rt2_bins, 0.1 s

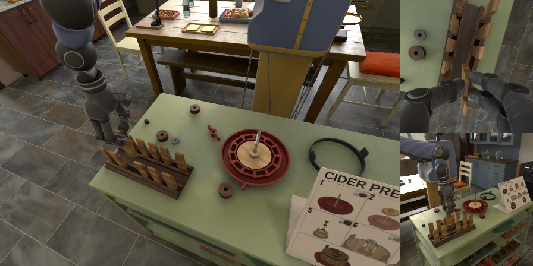R 926 -363 202, 8 2 -100, 98 20 8, 3, tips 0 -13 176, 15 13 178, -15 12 178. Camera 1145 64 652, -55 -34 -77, -43 90 -9

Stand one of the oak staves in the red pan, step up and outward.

0 128 144 137 128 128 141 255 128 128 128 128 128 128 128 128 128
